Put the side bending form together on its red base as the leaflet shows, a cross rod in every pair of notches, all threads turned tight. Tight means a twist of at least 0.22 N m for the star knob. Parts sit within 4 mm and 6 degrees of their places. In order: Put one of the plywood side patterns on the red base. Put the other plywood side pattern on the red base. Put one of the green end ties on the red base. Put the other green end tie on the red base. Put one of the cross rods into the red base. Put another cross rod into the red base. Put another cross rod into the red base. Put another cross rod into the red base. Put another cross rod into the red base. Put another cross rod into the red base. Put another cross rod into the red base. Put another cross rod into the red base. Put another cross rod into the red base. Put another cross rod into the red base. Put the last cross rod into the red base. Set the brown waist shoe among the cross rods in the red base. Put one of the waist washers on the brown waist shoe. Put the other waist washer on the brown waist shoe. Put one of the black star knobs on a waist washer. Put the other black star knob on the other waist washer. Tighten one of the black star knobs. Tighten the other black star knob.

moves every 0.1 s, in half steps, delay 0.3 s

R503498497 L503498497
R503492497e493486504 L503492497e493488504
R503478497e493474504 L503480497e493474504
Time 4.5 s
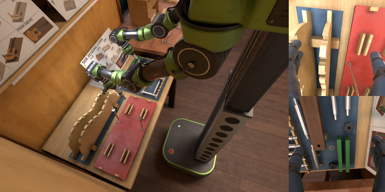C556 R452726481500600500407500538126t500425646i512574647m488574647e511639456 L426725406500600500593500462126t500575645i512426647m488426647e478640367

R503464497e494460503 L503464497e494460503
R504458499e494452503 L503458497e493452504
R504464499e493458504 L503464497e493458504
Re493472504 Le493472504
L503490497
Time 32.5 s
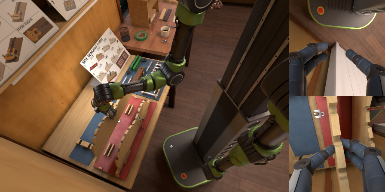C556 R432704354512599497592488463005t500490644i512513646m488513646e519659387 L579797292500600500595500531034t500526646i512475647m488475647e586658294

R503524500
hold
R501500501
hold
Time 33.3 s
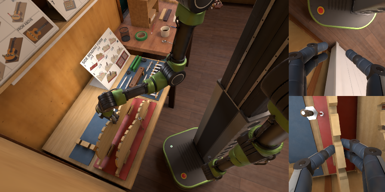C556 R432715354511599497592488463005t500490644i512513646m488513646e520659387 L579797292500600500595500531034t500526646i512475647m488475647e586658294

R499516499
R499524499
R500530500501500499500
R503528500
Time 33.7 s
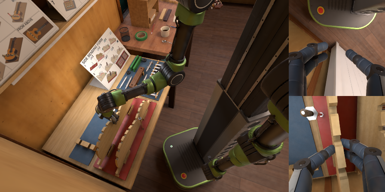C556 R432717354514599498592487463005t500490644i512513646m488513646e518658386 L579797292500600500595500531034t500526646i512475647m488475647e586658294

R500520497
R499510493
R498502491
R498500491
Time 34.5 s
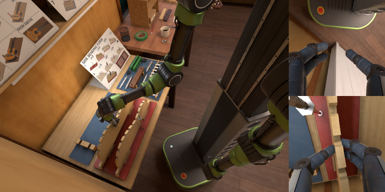C556 R431723353515599499592486463005t500490644i512513646m488513646e516658385 L579797292500600500595500531034t500526646i512475647m488475647e586658294

R505512506t500506498i500494498m500494498
Rt500499500i500501500m500501500
R504504502t500498500i500502500m500502500
Rt500497500i500503500m500503500
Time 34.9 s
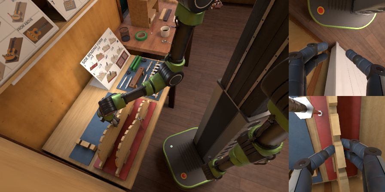C556 R432725354514599497592486463006t500490644i512513646m488513646e517658386 L579797293500600500595500531034t500526646i512475647m488475647e586658294

Rt500496500i500504500m500504500
Rt500488500i500509500m500509500
Rt500490500i500507500m500506500
hold
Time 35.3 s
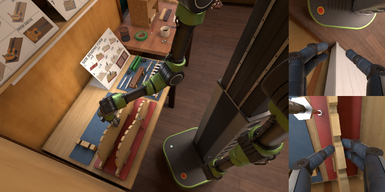C556 R432726354513599496592486463013t500486645i512516646m488516646e518658386 L579797292500600500595500531034t500526646i512475647m488475647e586658294

hold
Rm500501500
hold
hold
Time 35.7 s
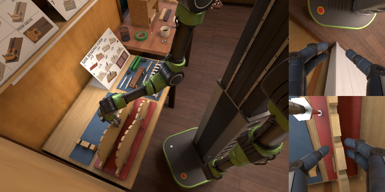C556 R432726354513599496592486463029t500476645i512523647m488523646e518658386 L579797292500600500595500531034t500526646i512475647m488475647e586658294

R499484501
R497466503
R497436503t500500501
R501414507500504500500t500497501i500502500m500502500
R506398524500516500500
R512398543500528500500t500498500
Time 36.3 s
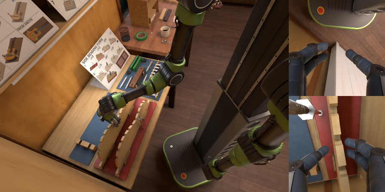C556 R431721354513599496592486463029t500476645i512523647m488523646e518658386 L579797292500600500595500531034t500526646i512475647m488475647e586658294

R517414560500540500500
R519436569500548500500
R520464573500550500500
R520486573501552499500
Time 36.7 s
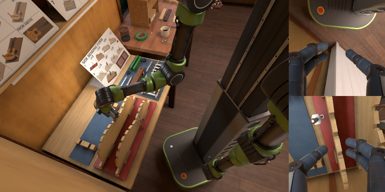C556 R432706359512599494587487452034t500474646i512525647m488525646e520659388 L579797292500600500595500531034t500526646i512475647m488475647e586658294

R520504573501552499500
R520514573501552499500
R520520573500552500500
R522522575500552500500
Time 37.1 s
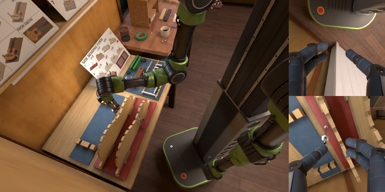C556 R435702370510599491570486430034t500474646i512525647m488525646e522659390 L579797292500600500595500531034t500526646i512475647m488475647e586658294

R522522575501552501500
R522522575503552500500
R522522572503552500500
R520522573501552499500
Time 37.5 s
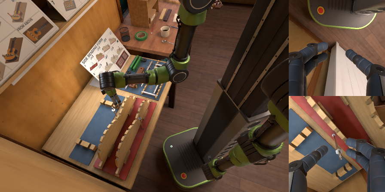C556 R438706382507599488547486413034t500474646i512525647m488525646e526660392 L579797292500600500595500531034t500526646i512475647m488475647e586658294

R520524573500552500500
R520524573500552500500
R522524572501552501500
R522522572501552501500
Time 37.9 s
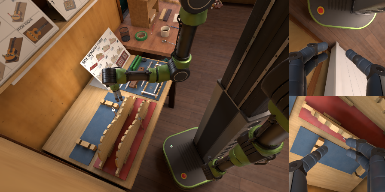C556 R441709393504599487521486403034t500474646i512525647m488525646e528660393 L579797292500600500595500531034t500526646i512475647m488475647e586658294

R523522573503552500500
R520522573501552499500
R520524573501552499500
R520524573500552500500
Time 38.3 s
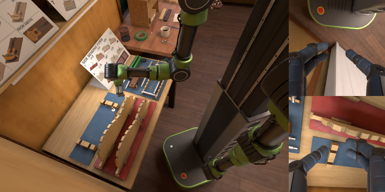C556 R444713405499599486493486401034t500474646i512525647m488525646e529660394 L579797293500600500595500531034t500526646i512475647m488475647e586658294

R520524573500552500500
R522522572500552500500
R522522572503552500500
R522522572503552500500
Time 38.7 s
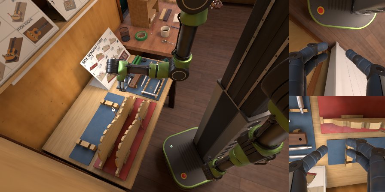C556 R447717417496599487465486407034t500474646i512525647m488525646e528660395 L579797293500600500595500531034t500526646i512475647m488475647e586658294

R520522573503552500500
R520522573501552499500
R520522573501552499500
R522524572500552500500
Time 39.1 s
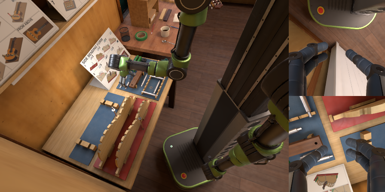C556 R450721428492599489440487421034t500474646i512525647m488525646e526660396 L579797293500600500595500531034t500526646i512475647m488475647e586658294

R522524572500552500500
R519522572500550500500
R519522572501552499500
R519522572501552499500
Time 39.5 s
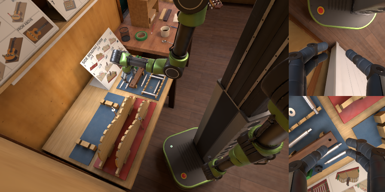C556 R453725440490599492420487441034t500474646i512525647m488525646e523659399 L579797293500600500595500531034t500526646i512475647m488475647e586658294

R522522572501552499500
R522522572501552499500
R522522572501552499500
R519522572501552501500
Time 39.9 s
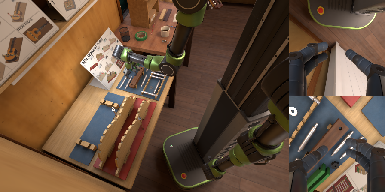C556 R455729451488599495407487466034t500474646i512525647m488525646e519658404 L579797293500600500595500531034t500526646i512475647m488475647e586658294

R521522570501552501500
R521522570500552500500
R521520570501550499500
R519520566501548499500
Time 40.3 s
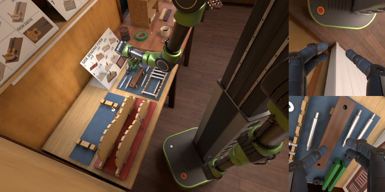C556 R458732463487599499401487493034t500474646i512525647m488525646e514657410 L579797293500600500595500531034t500526646i512475647m488475647e586658294

R516516553501538499500
R512510537500528500500
R507504520500516500500
hold
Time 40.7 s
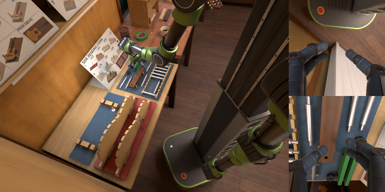C556 R461736473488599502403488519034t500474646i512525647m488525646e510654418 L579797293500600500595500531034t500526646i512475647m488475647e586658294

hold
R503498500
hold
hold
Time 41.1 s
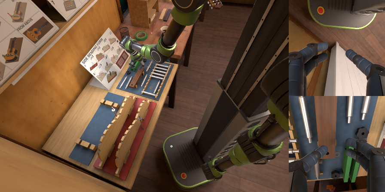C556 R462737476488599503404488526034t500474646i512525647m488525646e509653420 L579797293500600500595500531034t500526646i512475647m488475647e586658294

B501497499
B503487494
B505474488
R497504506 B508462482
B510453478
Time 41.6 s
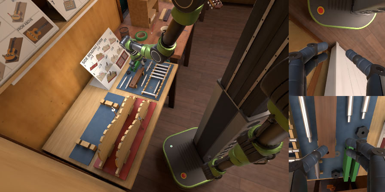C556 R462736478488599504404488527034t500474646i512525647m488525646e508653422 L578797294500600500595500530034t500526646i512475647m488475647e584658295

B510447475
B510447475
B510451477
B508459481
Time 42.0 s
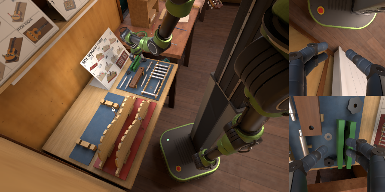C556 R461737502488599504406488533034t500474646i512525647m488525646e504653443 L565797311500600500597500524034t500526646i512475647m488475647e572658311

B506470486
B503484492
hold
hold
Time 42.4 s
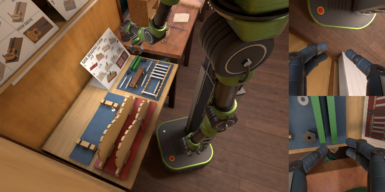C556 R461737524489599504408488538034t500474646i512525647m488525646e502653460 L554796327501600499598500519034t500526646i512475647m488475647e563658325

hold
hold
hold
hold
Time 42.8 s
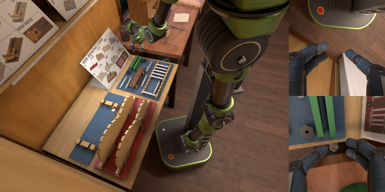C556 R462736525489599505408488538034t500474646i512525647m488525646e501653464 L553797329500600500598500518034t500526646i512475647m488475647e560658329

hold
hold
hold
hold
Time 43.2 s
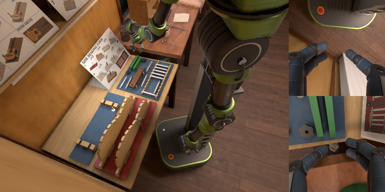C556 R462737526489599504408488538034t500474646i512525647m488525646e501653464 L553796329500600500598500518034t500526646i512475647m488475647e561658329

hold
hold
hold
R503514500
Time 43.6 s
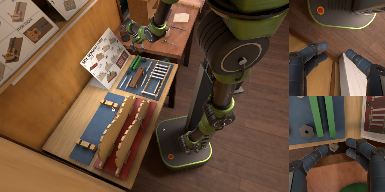C556 R462737526489599505408488538034t500474646i512525647m488525646e501653464 L553797329500600500598500518034t500526646i512475647m488475647e561658329

R504530499
R506550497
R507562496500502500500
R505562493
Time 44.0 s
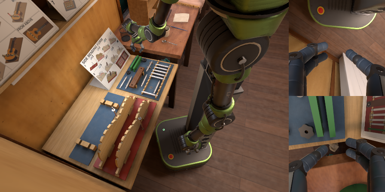C556 R462739526489599505408488538034t500474646i512525647m488525646e501652465 L553796329500600500598500518034t500526646i512475647m488475647e561658329

R499552487
R494534478
R489516467
R486504461
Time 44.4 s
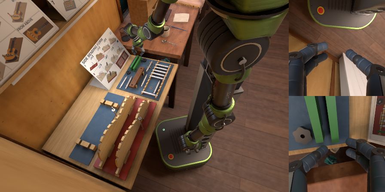C556 R462748525489599504409488539034t500474646i512525647m488525646e498650468 L553796329500600500598500518034t500526646i512475647m488475647e561658329

R486500458
R486500458
R485500460
R484498461
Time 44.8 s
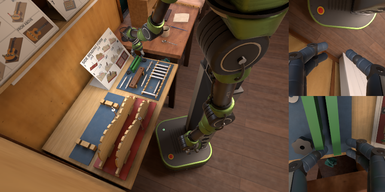C556 R460750520489599505409488539034t500474646i512525647m488525646e498652466 L553797329500600500598500518034t500526646i512475647m488475647e561658329

R486498464
R491498475
hold
hold
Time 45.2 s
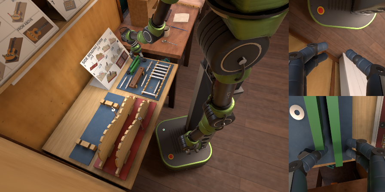C556 R458750514489599505409488539034t500474646i512525647m488525646e499653462 L553797329500600500598500518034t500526646i512475647m488475647e561658329

hold
hold
hold
hold
R500498497
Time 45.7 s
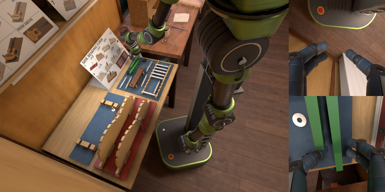C556 R457751513489599505409488539034t500474646i512525647m488525646e499653461 L553797329500600500598500518034t500526646i512475647m488475647e561658329

R502498496
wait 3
R503498506t500503500i500497500m500497500
R504498510t500505498i500496499
Rt500511497i500491498m500492498
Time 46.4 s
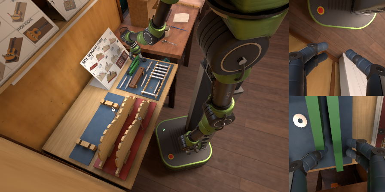C556 R457751512489599505409488539034t500474646i512525647m488525646e499654460 L553797329500600500598500518034t500526646i512475647m488475647e561658329

R504498504t500517494i500487496m500487496
Rt500500501i500499500m500499500
Rt500493503i500505502m500504502
Rt500489504m500507503
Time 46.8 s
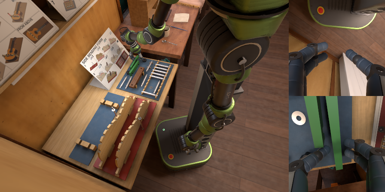C556 R457750514489599504409488539017t500484643i512517645m488518645e499653461 L553797329500600500598500518034t500526646i512475647m488475647e561658329

Rm500504501
Rt500504500i500496500m500496500
Ri500495500
Ri500495500m500495500
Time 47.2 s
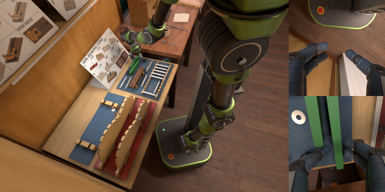C556 R458750514489599505409488539028t500477646i512522647m488522647e499653461 L553797329500600500598500518034t500526646i512475647m488475647e561658329

Rt500505500i500495500m500495500
Rt500505500i500495500m500495500
Ri500495500m500495500
Rt500505500i500495500m500495500
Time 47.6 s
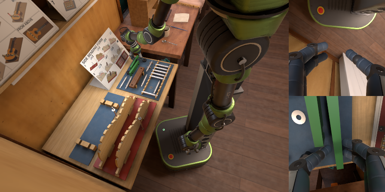C556 R458750514489599505409488539017t500483645i512517647m488517647e499653461 L553797329500600500598500518034t500526646i512475647m488475647e561658329

Rt500509496i500493497m500493497
Rt500518491i500487494m500486494
Rt500521488i500484492m500484492
R501496499t500518491i500486494m500486494
R501484499t500518491i500484493m500484493
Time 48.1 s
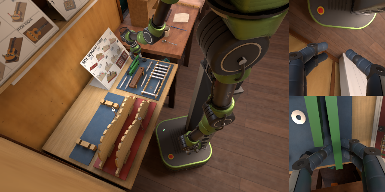C556 R457750514489599505409488539009t500486645i512513647m488513647e499653461 L553797329500600500598500518034t500526646i512475647m488475647e561658329

R501468499501500501500t500519491i500483493m500483493
R502440496504500504500i500482492m500482492
R503420489510504508500
R511424458512516513500
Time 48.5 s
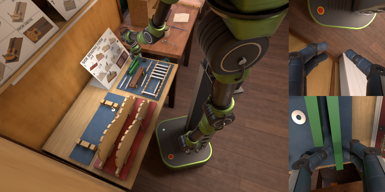C556 R457749514489599505409488539008t500488644i512513646m488513646e500654460 L553797329500600500598500518034t500526646i512475647m488475647e561658329

R517442423513530515500
R521462395510540518500
R524476381508546517500
R525482375501550516500
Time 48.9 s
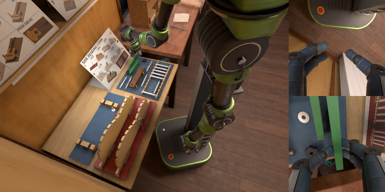C556 R458739511485598510411482542008t500488644i512513646m488513646e509658450 L553796329500600500598500518034t500526646i512475647m488475647e561658329

R525486372496550514500
R523486374492550510500
R523486374490550507500
R522486375487550504500
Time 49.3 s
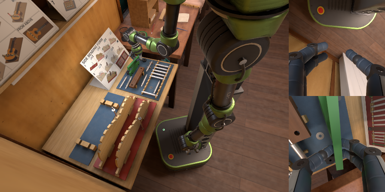C556 R461735493480596519426473562008t500488644i512513646m488513646e523660435 L553797328500600500598500518034t500526646i512475647m488475647e561658329

R520486376484550501500
R516488383482550495500
R507488388482548489500
R494488395482548486500
